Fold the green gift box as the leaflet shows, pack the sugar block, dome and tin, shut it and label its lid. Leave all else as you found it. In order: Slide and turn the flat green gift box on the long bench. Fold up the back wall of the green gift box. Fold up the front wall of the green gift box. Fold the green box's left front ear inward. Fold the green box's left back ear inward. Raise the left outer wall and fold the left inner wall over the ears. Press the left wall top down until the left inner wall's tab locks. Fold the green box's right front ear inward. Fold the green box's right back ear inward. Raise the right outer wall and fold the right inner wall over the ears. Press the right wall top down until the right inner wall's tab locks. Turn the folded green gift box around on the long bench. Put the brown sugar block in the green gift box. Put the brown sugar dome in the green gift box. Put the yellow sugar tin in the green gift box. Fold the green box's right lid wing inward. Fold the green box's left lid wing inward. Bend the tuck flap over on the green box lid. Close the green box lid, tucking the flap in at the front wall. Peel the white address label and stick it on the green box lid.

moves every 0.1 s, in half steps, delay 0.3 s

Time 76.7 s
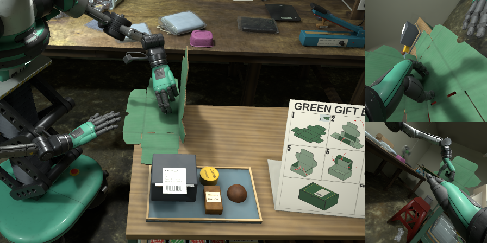C540 R439733500553575540559434546029t556604574i527642599m504653602r482645598l460622585e344673421 L497701513534594498495504600049t515485625i523422625m506421625r490460566l478461560e444677609

R543498521500506500500
R538490517 Li504489501
R522472508499502502500 Lt500502500
R507458501497500503500
R503460497499500504500
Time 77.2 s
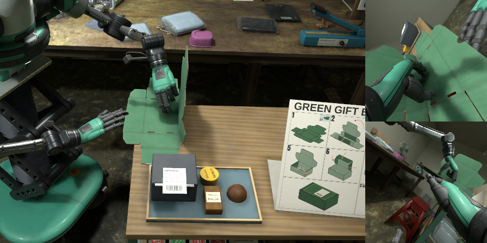C540 R447732505554575538561434543029t556604574i527642599m504653602r482645598l460622585e344682428 L497701513534594498495504600049t515485624i523422625m506421625r490460566l478461560e444677609

R505466497499502504500m500502498 Li504488501
R510468498497502503500m500503496
R511470499497502503500
R513472498497502503500m500504495 Lt500503501i504487501
R515474498496502505500
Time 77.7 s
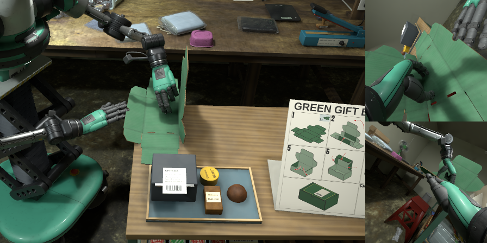C540 R448724506551578536564438544028t556604574i527642599m505650606r483642601l460622585e339687434 L497701513533594497495504600049t515485624i523422625m506421625r490460566l478461560e444677609

R517474499496504505500e499522531 Li505487501
R518474500496504505500m500505495r499504495e504522532
R520476499496504507500m499505495r499506492e509520529 Li505486501
R521476500496504507500m499506493r499506493 Lt500504500i505486500
R520478501496506507500r499506493
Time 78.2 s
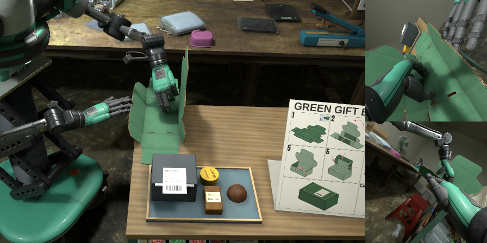C540 R450718505548582531568442545028t556604574i527642599m505651604r483641602l460622585e337691440 L497701513534594498495504600049t515485625i524422626m506421625r490460566l478461560e444677609

R520480501495508509500m499504494 Lt500503499
R521482503494510510500m499502497r498505494 Li504486500
R523484504494512510500r497504495
R522486506495512512500m499502498r497504495 Li504486500
R522486506494514513500m499501499r497504495
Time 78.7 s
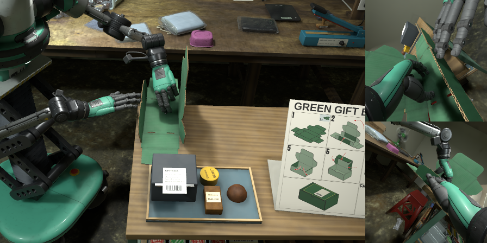C540 R454712505543586525575450544031t556604574i527642599m505656598r484644598l460622585e340696448 L497701513534594497495505600051t515487624i524421625m506421625r490460566l478461560e444677609

R522488508494516516500m500498503r497503496 Lt500501500i504486500
R519490509494514516500m501496505r496503496 Lt501500501
R513494503m501496505r495504496 Li504486501
Rr496504496
Rm499497503r499501499 Lt501500500
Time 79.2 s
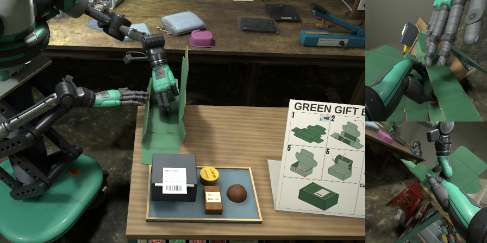C540 R458708507536592515585461536031t556604574i527642599m504657598r484645597l460622585e347701458 L497701513534594497495505600052t514487624i524421625m506421625r490460566l478461560e444677610

Rr500498503
R509506502498504506500m499497504r501498503
R513502506495512515500m499497504r501498502
R519498511496518520500r502498502 Lt501499500
R524498513494518522500r501498502e561500521
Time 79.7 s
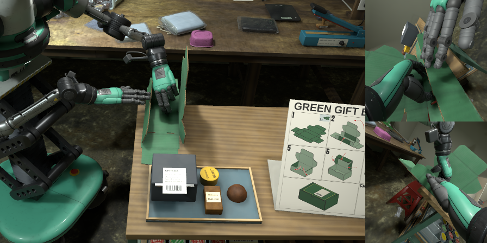C540 R458707507535593513586463535030t556604574i527642599m505655600r480648594l460622585e350702460 L497701513534594497495505600051t514487624i524421626m506421625r490460566l478461560e444677610

R524502513494516522500m498496504r501499501e567492502
R525506508494514522500m499496504e565486493 Lt502499500
R522514506498512517500m499496504e549486489 Li504486500
R514524502499506510500m499496505e524490484
R507536498e505496485 Lt502498500
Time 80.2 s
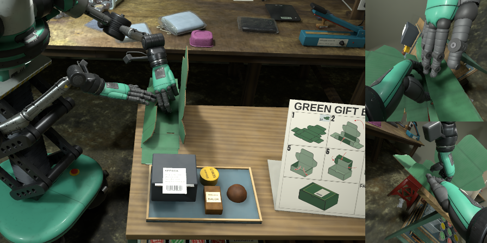C540 R462706510522597505595478524029t556604574i527642599m504654601r482645597l460622585e361702465 L497701513534594497495505600051t515487624i524421626m506421625r490460566l478461560e444677610

R507542495e497498492
R508546497
R508548497m498491511
R508548497r500499502 Li505487500
Rm499488514
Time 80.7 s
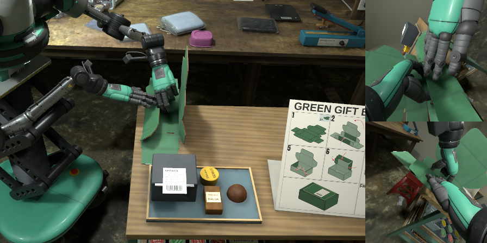C540 R463709511522598504595478520032t556604574i527642599m505658596r482646596l460622585e364701462 L497701513534594497495505600050t515486624i523420626m506421625r490460566l478461560e444677610

Ri500500499m499486516r501496505
Ri500501498m499486517r501496505
Rm499486517r501496505
Ri500502496m499484518r501495507
Ri500502496m499483519r501494507
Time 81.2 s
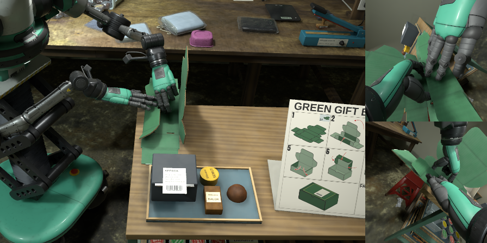C540 R463712511525597504595475520033t556604574i527642599m504661592r482649593l460622585e361701461 L497701513534594497495505600050t515486624i523420626m506421625r490460566l478461560e444677610

Ri500502496m499482520 Li506488500
Ri500502495m499481521r501494507
R507532495r501492508 Lt502499501
Ri500501497m500480522r501491509
Ri500500501m500479522r501491509
Ri500498503m499478523r501492508 Li505489499
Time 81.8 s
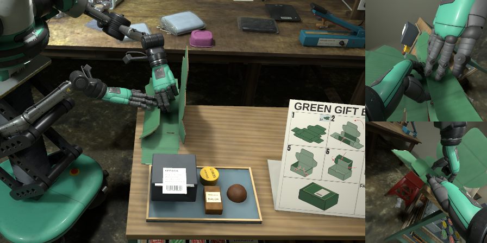C540 R463712511525597504595474520033t556604574i527643598m504660593r482648594l460622585e361701461 L497701513534594497495505600050t515486624i524420626m506421625r490460566l478461560e444677610

Ri500499502m499477523r501494507
Rm499476524r501494507
Rm499474525r501494507 Lt502500500
Rm499473525r501492509 Li505491501
Rm499472525r501493508 Lt502500499i505492501
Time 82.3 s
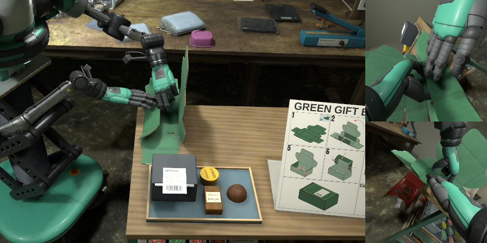C540 R463712511526596504594474520032t556604574i527642597m504658595r482645596l460622585e361701461 L497701513534594498495504600051t515485625i524419625m506421625r490460566l478461560e444677609

Rm499471526 Li504492501
Rm500471525 Li504492501
Rm500470525r501494506
Li504493501
Rm499470525 Lt503499500
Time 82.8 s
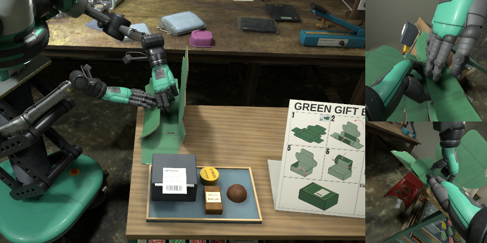C540 R463711511527596504594473520031t556604574i527643597m504657598r482644599l460622585e361701461 L497701513534594497495504600052t515486624i524419625m506421625r490460566l478461560e444677609

Rr501495504 Li504493502
Rr501496504 Lt503498501
Rr501497503
Rm499470524r501496504
Rr500497503 Lt501499500i504493500
hold
Rr500498502 Li503493500
Rm499469524 L503536500t500499500
hold
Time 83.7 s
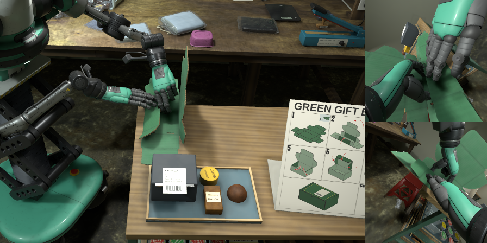C540 R463711511527596504594473520031t556604574i527643597m504655599r483643600l460622585e361701461 L497701513534594497495505600050t516486625i524420626m506421625r490460566l478461560e444677610

Rr500499502 Li504494500
Rr500499501 Li504494500
Rm499470524r500500501
Rr500499501
Rr500499500 Li504495501
Rr500500499
hold
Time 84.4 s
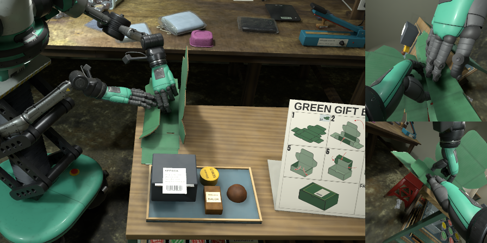C540 R463711511527596504594473520031t556604574i527643597m504655599r483644599l460622585e361701461 L496701513534594498495504600050t515485624i524420625m506421625r490460566l478461560e444677609

R505530494r500501498
R507510495r500501497 Li504495500
R505492494499498523500r500502497 Lt500499500i504496500
R501486493500496516500r499503495
R492490488501490508500m499476517r499503496
R484494478502482501500m499487509 Lt499499500
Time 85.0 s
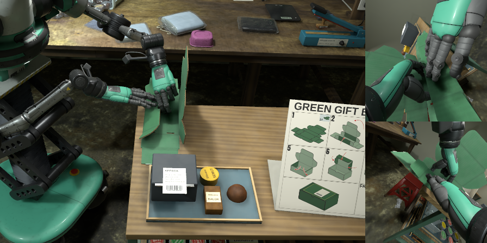C540 R463710511525597504594474520030t556604574i527643597m505653602r483642601l460622585e363701461 L496701513534594497495505600050t515486624i524420625m506421625r490460566l478461560e444677609

R478494470503474497500m499496503
R480490462503468497500m499503498
R486482456504468498500m499504497 Li503496502
R495472454504472498500m500509494
R505458454502482501500m501517487r500503496
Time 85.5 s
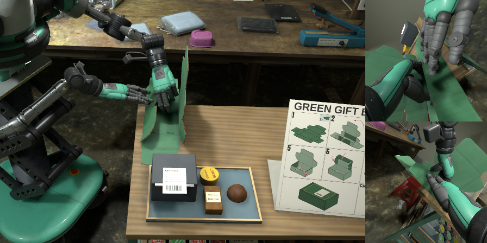C540 R460705508526596507591473531018t555604574i527643597m504630622r482642601l460622585e360699455 L497701513533594498495504600051t515486624i524420625m506421625r490460566l478461560e444677609

R515442458499498504500m501517486r500503496
R527438465498512509500m500513488
R540452482496522517500m500506493
R552466492493528523500
R557474499493530523500 Lt501500500i503494500
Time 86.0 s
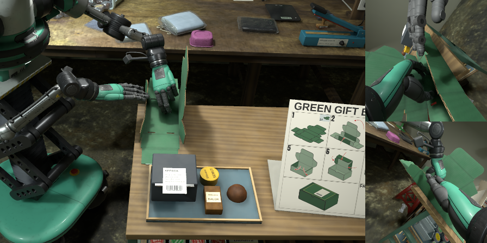C540 R458696497525596513584472547027t556604574i527643597m505647608r483642601l460622585e361692441 L497701513534594496495505600049t515485624i524422626m506421625r490460566l478461560e444677610

R558476497493532523500
R556476496493532523500
R545480497493524520500 Lt501501500
R525490498496512510500
hold
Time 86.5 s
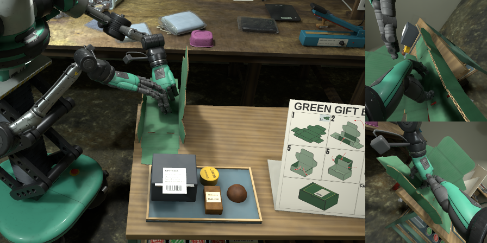C540 R469686494509600504596491526030t555604574i527643597m505653602r483642601l460622585e383686447 L497701513534594497495505600049t515485624i524421625m506421625r490460566l478461560e444677610

hold
Lt501501501
Lt501501501
R507504498 Li503494502
R507506498 Lt501502501
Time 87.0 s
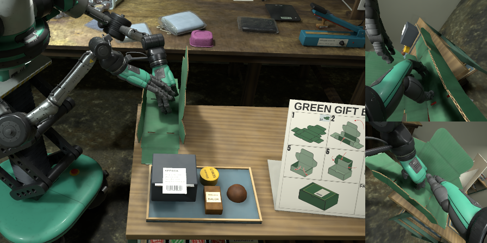C540 R474682493500600500599500515030t555604574i527643597m505653602r483642601l460622585e392681450 L497701513534594497495505600049t515485624i524421625m506421625r490460566l478461560e444677609

Lt501502500
hold
R504504498
hold
Rt502499500i500499501r499504495 Lt502502500i503493500
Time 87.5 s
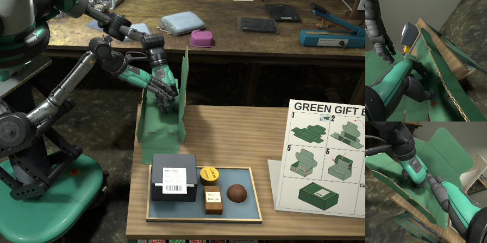C540 R474683493501600500599499515030t555604574i527643597m505653602r483642601l460622585e392681450 L497701513534594497495505600049t515485625i524422626m506421625r490460566l478461560e444677609

Rt517483510i498492509m500495506r500503496
Rt522455528i497482517m500481515r501493506l502498503
Rt503427543i496474521m499469519r503483514l505494508 Li502493501
Rt461412540i496475516m499465515r504471517l508488513
Rt445431524i498482510m500476509r503478511l509487512
Rt454459505i499490504m500485503 Lt502503501
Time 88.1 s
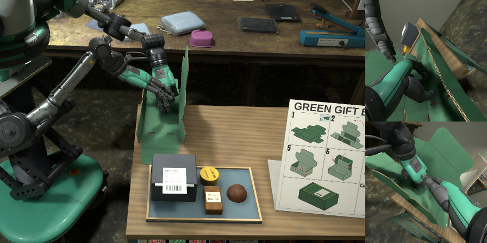C540 R474683493501600500599499515039t572587586i525635606m505646609r483640603l460622586e392682450 L497701513534594497495505600049t515485624i524421625m506421625r490460566l478461560e444677609

Rt477479497m500493501r501495501l503494504
Rt490490497r500496500l502496503
Rr500497500
Rl501499501 Li503492501
Lt503504500
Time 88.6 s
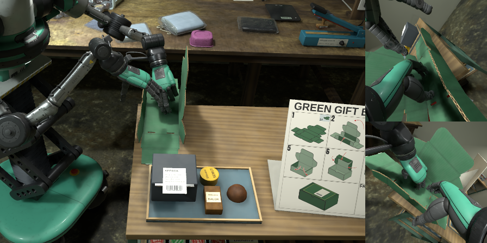C540 R474683493501600500599499515096t520492624i521606624m504608625r487610622l471607600e392682450 L497701513534594497496505600049t515485625i524421625m506421625r490460566l478461560e444677609

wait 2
R508508497500502503500t499510502i500490502m500495501r500495500l500497502 Lt503504500i503492500
R512514495499502504500t499511502m500494501
R517516493499502504500i500492501m500495500r500495500l500497502
R515516492499502504500t500505500i500495500m500496500r500495500l500496502e504490490 Lt503504500i503492501
R514514493499502504500t500503500i500496500m500496500r500495500e506486484
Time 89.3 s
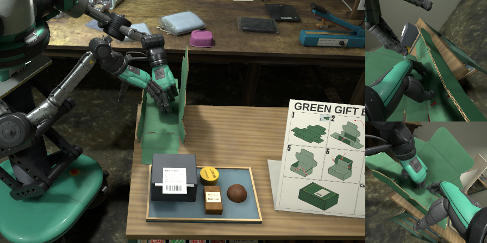C540 R475683493500600500599500515096t515490623i521603624m504606625r487606622l472604603e392681450 L497701513534594497496505600049t515485624i524421625m506421625r490460566l478461560e444677609

R512514495499502504500t500503500i500496500m500495500r500495500e505486485
R511514496t500504500i500496500m500496500r500495500l501499501
R510514495502502504500t500504500i500496500m500496500r500495500
R507514498t500504500i500496500m500495500r500495500l500497501
R506512500500500503500t500504500i500496500r500495500l500495502 Li503491501
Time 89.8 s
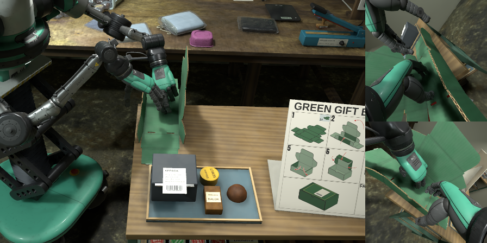C540 R477687492496600499599504513079t515501625i521592626m504597626r487597622l472598605e393679449 L497701513534594497496505600050t515486624i524421625m506421625r490460566l478461560e444677609

R506512500t500504500i500496500m500495500r500495500l500495502
R507512498t500503500i500495500m500495500r500495500l500494501 Lt503504501
R507514498t500503500i500495500m500495500r500495500l500496500
R505514497t500503500i500495500m500495500r500495500l499497500
R504512498t500503500i500495500m500495500r500495500l499501499
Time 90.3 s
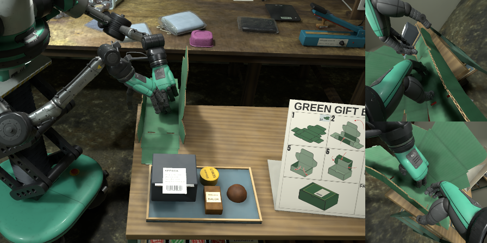C540 R478689492494600499599506513067t515507625i521586626m504591626r488589622l473590609e393679449 L497701513534594497496505600050t515485624i524421625m506421625r490460566l478461560e444677609

R506512500t500504500i500495500m500495500r500495500l499503498
R506512500t500504500i500495500m500495500r500495500 Lt504505500
R506512500t500504500i500495500m500495500r500495500l499507498
R506512500t500504500i500494500m500495500r500495500l499508498
R506512500t500504500i500494500m500494500r500495500 Li503491502
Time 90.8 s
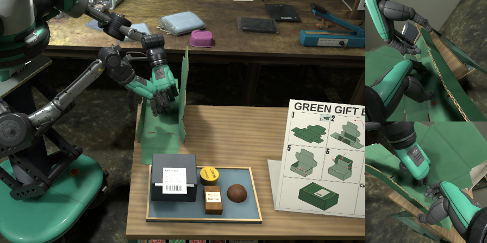C540 R478692492494600499599506513054t515511625i521578626m504582626r488581622l473582611e393680449 L497701513534594497496505600049t515485624i524421625m506421625r490460566l478461560e444677609

R506512500t500504500i500494500m500494500r500495500
R504512501t500505500i500494500m500494500r500495500
R504510501t500505500i500494500m500494500r500495500
R506510500t500505500i500494500m500494500r500495500 Lt501502501i503491500
R506510500t500505500i500494500m500494500r500495500
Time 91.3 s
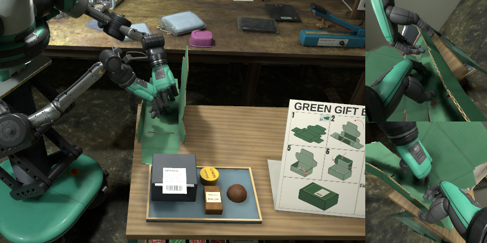C540 R478694492495600499599506513039t515517625i521569626m504574626r488573622l472590609e392681449 L497701513534594497496505600052t516488624i524421626m506421625r490460566l478461560e444677610

R504512501t500505500i500494500m500494500r500495500 Lt501501501
R506512502t500505500i500494500m500494500r500495500 Li503491500
R506510502t500505500i500494500m500494500r500495500 Lt500501500
R506510502t500505500i500494500m500494500r500495500 Lt500501500i503491500
R504510501t500505500i500495500m500494500r500495500
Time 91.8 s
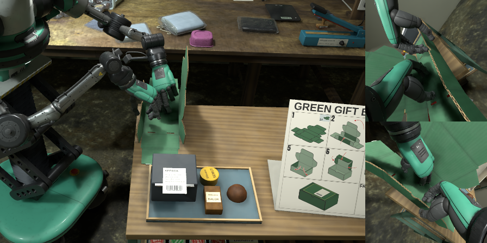C540 R478696493495600499599506513022t515525625i521559626m504564626r488565622l472590609e391681449 L497701513534594497495504600052t516487625i524421626m506421625r490460566l478461560e444677609

R504508501t500505499m500494499r500495500 Lt500501500i503491500
Rt500505499i500498499m500494499r500495500 Lt499500500
Rt500501500i500497499m500499500r500494500
Rt501510497i499493497m500499499r500491500 Li503492500
Rt502522491i499486494m500496497l500499500 Lt499499500
